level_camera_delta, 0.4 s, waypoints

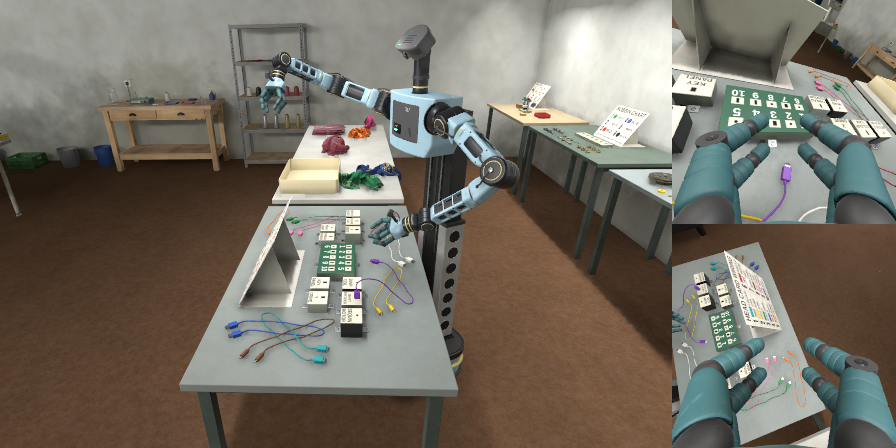R -289 294 1816, -21 83 -52, -92 0 38, 40, tips 19 -28 131, 19 28 131, -19 28 131, -19 -28 131. L 137 719 1426, -82 44 37, 23 -34 91, 31, tips 19 24 131, 19 -23 131, -19 -24 131, -19 24 131. Base. Camera 888, -1 43 90, 100 2 0

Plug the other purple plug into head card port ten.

R500500501500500500501t500499500i500500501m500500501r500500501 L518591563465498526501t500500500i500499500m500499500r500501500 B500500500
